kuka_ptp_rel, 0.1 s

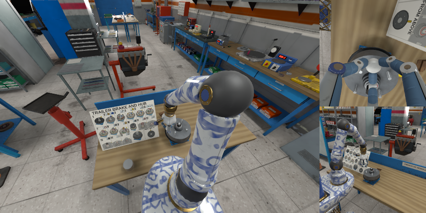R joints 38 12 36 130 -10 40 20, 389 -25 998, 0 1 -100, 97 -25 0, 24, tips 0 -18 146, 18 11 146, -17 10 146. Torso joints 590. Base. Head -15 46. Camera 18 130 1616, 67 -18 -72, -26 -97 0

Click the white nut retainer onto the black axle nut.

PTP_REL {A1 1.87, A2 0.79, A3 -1.31, A4 -1.82, A5 -0.10, A6 1.04, A7 -3.30}
GRIP(9.1)
